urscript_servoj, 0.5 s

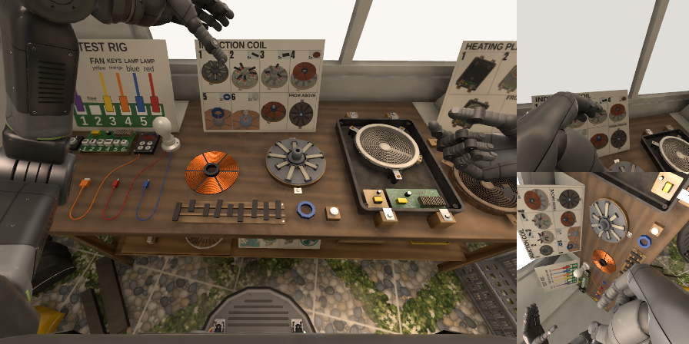R joints -13 58 47 128 -59 75 -49, 330 -276 369, 32 92 24, 32 13 -94, 9, tips 15 29 125, 15 64 125, 6 44 75, -10 40 66, -21 39 59. L joints 68 28 -26 113 61 -86 71, 491 58 422, 9 -73 -68, -99 1 -14, 96, tips 15 12 123, 21 -106 124, 4 -106 125, -13 -107 122, -28 -104 102. Torso joints 303. Base. Head 0 52. Camera 82 -2 585, 59 0 -81, 0 -100 0
servoj([-0.2192, 1.0136, 0.8132, 2.2309, -1.0227, 1.3076, -0.8582]) # right
rq_move(230) # right
set_thumb([0.015, 0.029, 0.125]) # right
set_index([0.015, 0.064, 0.125]) # right
set_middle([0.006, 0.044, 0.075]) # right
set_ring([-0.010, 0.040, 0.066]) # right
set_little([-0.021, 0.039, 0.059]) # right
servoj([1.1902, 0.4973, -0.4567, 1.9783, 1.0576, -1.4967, 1.2346]) # left
rq_move(0) # left
set_thumb([0.015, 0.012, 0.123]) # left
set_index([0.021, -0.106, 0.124]) # left
set_middle([0.004, -0.106, 0.125]) # left
set_ring([-0.013, -0.107, 0.122]) # left
set_little([-0.028, -0.104, 0.102]) # left
set_torso([0.303])
set_base([0.000, 0.000, 0.0000])
set_head([0.0001, 0.9066])

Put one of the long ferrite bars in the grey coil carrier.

servoj([-0.0122, 0.9793, 0.3113, 2.1846, -0.6772, 0.9658, -0.6969]) # right
rq_move(229) # right
set_thumb([0.015, 0.029, 0.124]) # right
set_index([0.015, 0.064, 0.126]) # right
set_middle([0.006, 0.043, 0.075]) # right
servoj([1.1909, 0.4972, -0.4560, 1.9778, 1.0586, -1.4969, 1.2345]) # left
set_base([0.000, 0.000, 0.0001])
